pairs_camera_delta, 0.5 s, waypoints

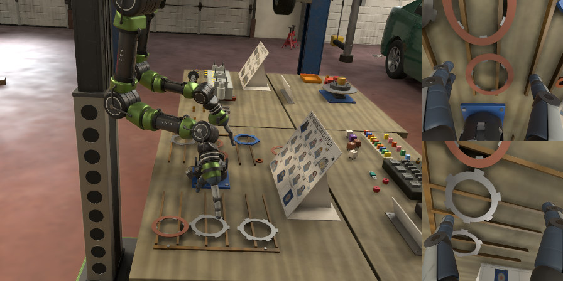R -6 208 1431, -5 92 39, -36 -38 85, 126, tips 0 -78 144, 12 88 140, -12 104 128. L 26 6 1921, -5 92 40, 100 7 -3, 126, tips 0 75 145, 12 -74 146, -12 -74 146. Base. Camera 1650, 5 -92 -40

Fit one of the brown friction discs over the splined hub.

R: position x=+0 y=+0 z=+0 thumb thumb_x=+0 thumb_y=+0 thumb_z=+0 index index_x=+0 index_y=+0 index_z=-1 middle middle_x=+0 middle_y=+0 middle_z=+0 | L: position x=-5 y=+23 z=-33 rotation rx=-1.0 ry=+8.6 rz=+3.6 thumb thumb_x=+0 thumb_y=-1 thumb_z=+0 index index_x=+0 index_y=+0 index_z=+0 middle middle_x=+0 middle_y=+1 middle_z=+0 | base forward=+0 left=+0 turn_left=+0.0
